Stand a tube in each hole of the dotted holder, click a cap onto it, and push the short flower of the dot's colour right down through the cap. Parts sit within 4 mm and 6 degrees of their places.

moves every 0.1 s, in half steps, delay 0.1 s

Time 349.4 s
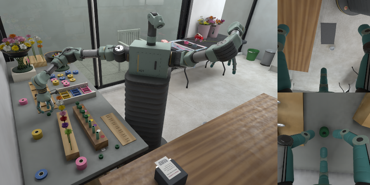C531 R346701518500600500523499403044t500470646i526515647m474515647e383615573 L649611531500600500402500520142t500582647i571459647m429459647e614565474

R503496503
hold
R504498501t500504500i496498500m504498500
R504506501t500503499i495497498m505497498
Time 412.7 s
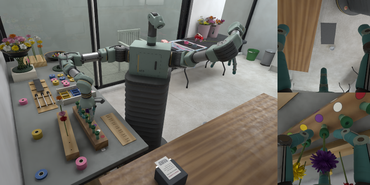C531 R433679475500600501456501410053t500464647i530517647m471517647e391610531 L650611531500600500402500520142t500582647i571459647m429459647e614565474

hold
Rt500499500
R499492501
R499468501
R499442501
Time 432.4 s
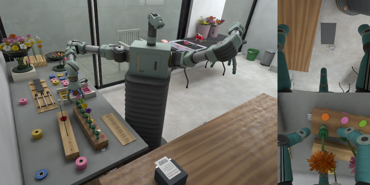C531 R400679525501600500523500403063t500460647i534520647m465520646e385607593 L649611531500600500402500520142t500582647i571459647m429459647e613565474

R501422501
R501416501
R499414499
R492412485
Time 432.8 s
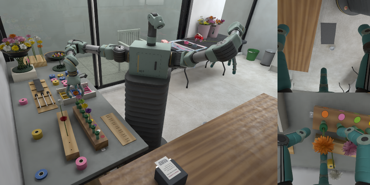C531 R399668525501600500523500403063t500460647i534520647m466520646e386606594 L649611531500600500402500520142t500582647i571459647m429459647e613565474

R472432447
R451460409
R434490377e485516378
R428504369e491514373 Le500500497
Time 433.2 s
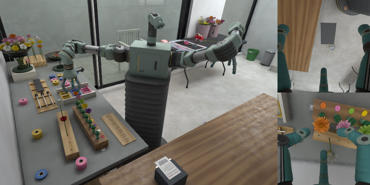C531 R395656518501600500523500403063t500460647i534520647m466520646e384606587 L650611532500600500402500520142t500582647i571459647m429459647e613565474

R437508388500498503500e497508391
R454508417
R475502456
R491500483499500501500
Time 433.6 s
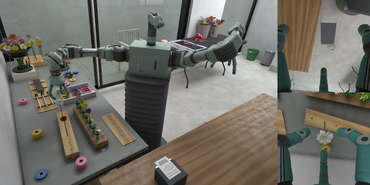C531 R383657498501600501524501403063t500460647i534520647m466520646e382608568 L649611531500600500402500520142t500582647i571459647m429459647e614565474

hold
hold
hold
R499538501499500501500t500505499i496497499m503498500
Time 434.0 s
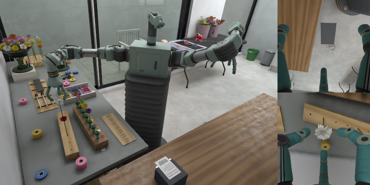C531 R382657496501600500524500403063t500460647i534520647m466520646e382608565 L649611532500600500402500520142t500582647i571459647m429459647e614565474

R497576500t500506499i495497499m504498500
R497602503t500505500i495497500m504498500
R499594501t500504500i496498500m504498500
R500572503t500504500i496498500m504498500
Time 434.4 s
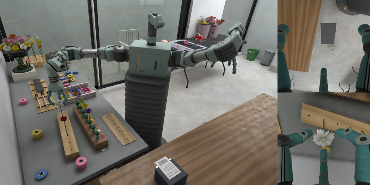C531 R382668495500600500524500403054t500466646i530517646m469518646e382611566 L649611531500600500402500520142t500582647i571459647m429459647e614565474

R501550501t500505500i496498500m504498500
R501528501t500505500i496498500m504498500
R501514501t500504500i496498500m504498500
R501506501t500505500i496497500m504498500
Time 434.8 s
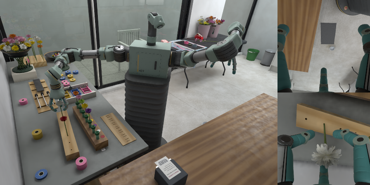C531 R381679495500600500524500403044t500471646i526515646m473516646e382613566 L649611531500600500402500520142t500582647i571459647m429459647e614565474

Rt500504500i496497500m504497500
Rt500504500i496498500m504497500
Rt500504500i496498500m504497500
Rt500504500i496498500m504498500
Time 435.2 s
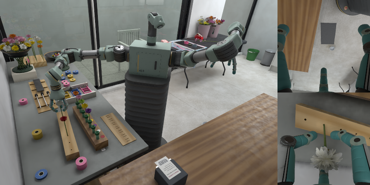C531 R381680495500600500524500403033t500476646i521512646m478513646e382614566 L649611531500600500402500520142t500582647i571459647m429459647e614565474

Rt500504500i496498500m504498500
Rt500504500i496497500m504498500
Rt500504500i496497500m504498500
Rt500504500i496497500m504498500
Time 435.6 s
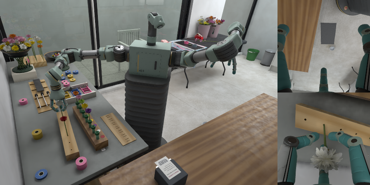C531 R381680495500600500524500403023t500481646i517510647m482511646e382614566 L649611531500600500402500520142t500582647i571459647m429459647e614565474

Rt500504500i496498500m504498500
Rt500504500i495498500m504497500
Rt500504500i495498500m504497500
Rt500504500i495497500m504497500
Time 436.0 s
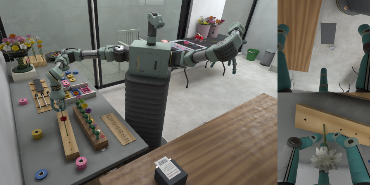C531 R381680495500600500524500403013t500486646i512507647m486508647e382614566 L649611531500600500402500520142t500582647i571459647m429459647e614565474

Rt500504500i495497500m504498500
Rt500504500i495497500m504498500
Rt500505500i499499499m505498500
Rt500499500m505497500
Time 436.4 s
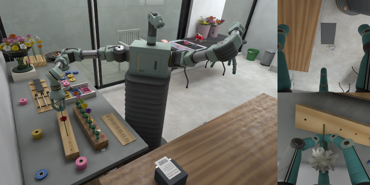C531 R381680495500600500524500403004t500490647i508504648m491505647e382614566 L649611531500600500402500520142t500582647i571459647m429459647e614565474

Rt500502499i496497498m502499499
R500494503t500505497i490495496m505496496
R501474501t500508496i489494495m507496495
R503448503
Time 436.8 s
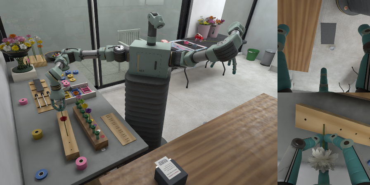C531 R381680495500600500524500403002t500491647i507504647m493504647e382613566 L649611531500600500402500520142t500582647i571459647m429459647e614565474

R517416502499504501500
R536396505500506500500
R568388497500512500500
R594394486500516500500m508495495
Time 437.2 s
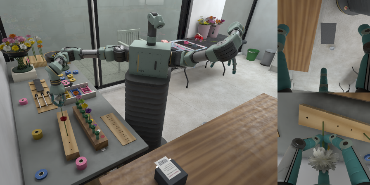C531 R384668496500600500522500402000t500491647i506504647m493504647e382611566 L649611531500600500402500520142t500582647i571459647m429459647e614565474

R614412461500520500500t500508496i490494494m509495494
R619432435500520500500t500509496i489493493m510494494
R613456409501520499500t500509495m510494493
R607474392501520499500t500506497i492494495m507496496
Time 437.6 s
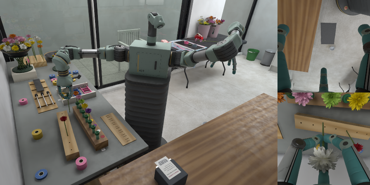C531 R401652490499600499512499401000t500492647i506504647m493504646e383607557 L649611532500600500402500520142t500582647i571459647m429459647e614565474

R608488390500522500500
R614494399500522500500
R624496421497520500500
R628498446499518499500
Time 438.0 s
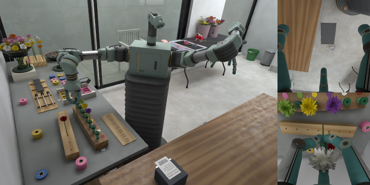C531 R419649470499600500500500400000t500491647i506503647m493504646e390604533 L649611531500600500402500520142t500582647i571459647m429459647e614565474

R611498474499514499500
R583498492500512500500
R545498501
hold
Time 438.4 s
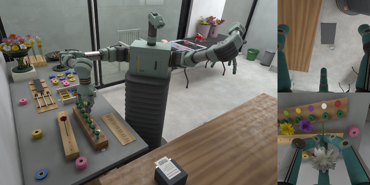C531 R439649462499600500490500400000t500491647i506503647m493504646e398601519 L650611531500600500402500520142t500582647i571459647m429459647e614565474

R503498503499500499500
hold
hold
hold
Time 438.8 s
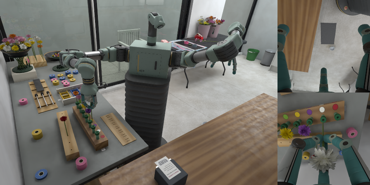C531 R441649462499600500489500401000t500491647i506503647m493504646e399600518 L650611531500600500402500520142t500582647i571459647m429459647e614565474

hold
hold
R497498503
hold
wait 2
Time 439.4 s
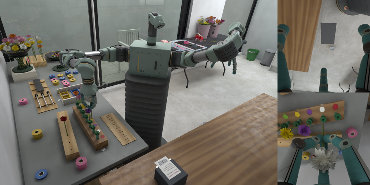C531 R441649462500600500489499401000t500491647i506503647m493504646e399600518 L650611531500600500402500520142t500582647i571459647m429459647e614565474

R500516506497500497500
R500532506497500494500t500507497i492495495m506495496
R500544506
R499542504
R499550501
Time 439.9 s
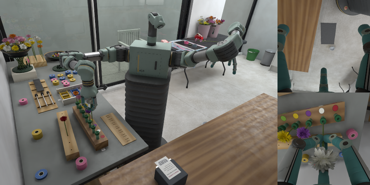C531 R441654463502600498489499401000t500491647i506503647m492504646e397604519 L650611531500600500402500520142t500582647i571459647m429459647e614565474

R500560503
R501572501501500501500
R501576501
R499574501502500504500
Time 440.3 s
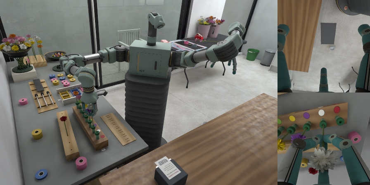C531 R441664463502600499489499401000t500492647i506503647m492504646e397610520 L650611531500600500402500520142t500582647i571459647m429459647e614565474

R500566503
R500550503
R500536503501500501500
hold
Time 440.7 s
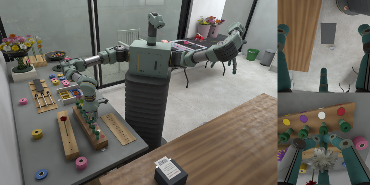C531 R441676463500600500489500401000t500492647i506503647m492504646e398617519 L650611531500600500402500520142t500582647i571459647m429459647e614565474

R500506503
hold
Rt500508496i491494495m509495495
Rt500509495i490493494m510494494
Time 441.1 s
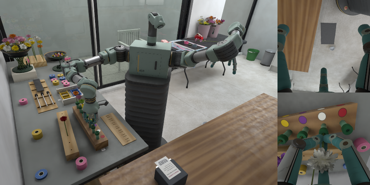C531 R441678463500600500489500401000t500492647i506503647m493504646e398619519 L650611531500600500402500520142t500582647i571459647m429459647e614565474

Rt500507496i492494495m508495495
Rt500502499i497498499m503498499
Rt500499500i501500500m499500500
Rt500498500i502501500m498501500
Rt500497500i503502500m497502500
Rt500496500i504502500m496502500
Rt500488500i511507499m489506500
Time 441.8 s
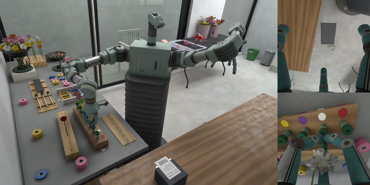C531 R441679463500600500489500401005t500489647i508505647m490505646e399619519 L650611531500600500402500520142t500582647i571459647m429459647e614565474

Rt500482500i517510499m483510500
Rt500476500i522513500m478513500
Rt500481500i518511500
Rt500489500
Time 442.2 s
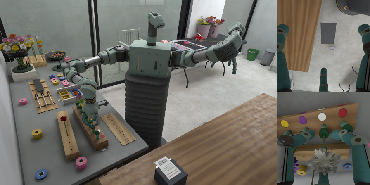C531 R441679463500600500489500401048t500467647i526515647m472516646e399619519 L650611531500600500402500520142t500582647i571459647m429459647e614565474

Rm496503500
hold
Ri501500500
R500494503
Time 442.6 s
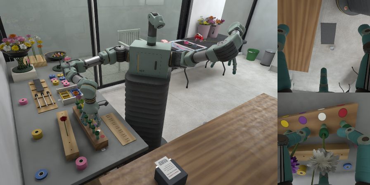C531 R441679463500600500489500401064t500460647i534520646m466520646e399619519 L650611531500600500402500520142t500582647i571459647m429459647e614565474

R500470503
R500442503
R499424501
R499424501
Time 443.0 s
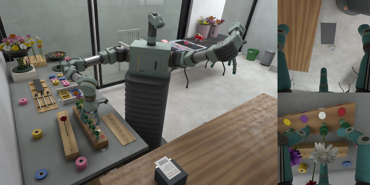C531 R441673463500600500489500401064t500460647i534520646m466520646e398616519 L650611531500600500402500520142t500582647i571459647m429459647e614565474

R499420501
R493414502500498500500
R463426496500492500500e493470507
R429450489500488500500e487490520
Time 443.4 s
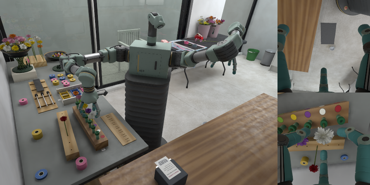C531 R440659463500600500489500401064t500460647i534520646m466520646e398607518 L650611531500600500402500520142t500582647i571459647m429459647e614565474

R389478482500484500500
R366496478500484500500
R357504478500484500500
R363506478500484500500
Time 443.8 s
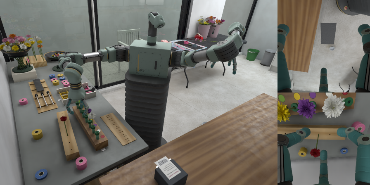C531 R422656460500600500498500400064t500460647i534520646m466520646e395606523 L650611531500600500402500520142t500582647i571459647m429459647e614565474

R390508484499488501500
R422504488499490501500
R459502495
R483498498
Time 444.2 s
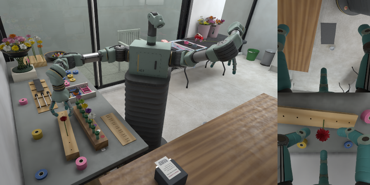C531 R403657457500600500506500400064t500460647i534520646m466520646e393609526 L649611531500600500402500520142t500582647i571459647m429459647e614565474

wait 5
R501496501
hold
hold
hold
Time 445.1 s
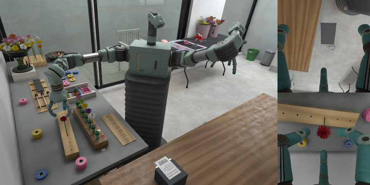C531 R402657457500600500506500400064t500460647i534520646m466520646e393609526 L649611531500600500402500520142t500582647i571459647m429459647e614565474

R501538501t500505500i497498500m503498500
R501578501t500506500i496498500m504498500
R501606501t500506500i496498500m504498500
R501596501t500506500i496498500m504498500
R501572501t500506500i496498500m504498500
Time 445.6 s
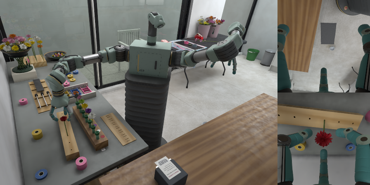C531 R402667456500600500506500400055t500466647i531518646m469518646e394615526 L650611531500600500402500520142t500582647i571459647m429459647e614565474

R500550503t500506499i496498500m504498500
R500528503t500506499i496498500m504498500
R500516503t500505500i496498500m504498500
Rt500504500i496498500m504498500
